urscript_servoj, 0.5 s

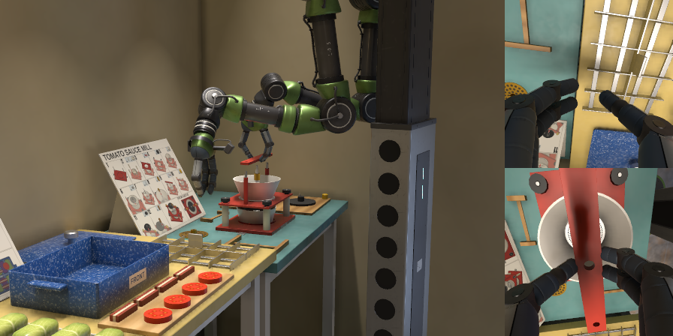R joints -50 -5 114 -23 -80 -141, 355 49 225, -6 -1 -100, -98 -17 6, 22, tips 0 -20 144, 12 20 146, -12 20 146. L joints 37 -17 118 -36 -83 -117, 282 454 192, 0 0 -100, -21 98 0, 23, tips 0 20 145, 12 -20 146, -12 -20 146. Torso joints 814. Base. Camera -736 1902 536, 51 -85 -16, -86 -51 0
servoj([-0.8742, -0.0951, 1.9887, -0.4051, -1.3956, -2.4681]) # right
rq_move(210) # right
set_thumb([0.000, -0.020, 0.144]) # right
set_index([0.012, 0.020, 0.146]) # right
set_middle([-0.012, 0.020, 0.146]) # right
servoj([0.6505, -0.2924, 2.0602, -0.6241, -1.4547, -2.0363]) # left
rq_move(209) # left
set_thumb([0.000, 0.020, 0.145]) # left
set_index([0.012, -0.020, 0.146]) # left
set_middle([-0.012, -0.020, 0.146]) # left
set_torso([0.814])
set_base([0.000, 0.000, 0.0000])

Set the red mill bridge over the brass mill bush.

servoj([-0.8733, -0.0975, 1.9146, -0.4133, -1.3406, -2.4290]) # right
rq_move(240) # right
set_thumb([0.000, 0.000, 0.136]) # right
set_index([0.012, 0.003, 0.141]) # right
set_middle([-0.012, 0.005, 0.141]) # right
set_thumb([0.000, 0.021, 0.146]) # left
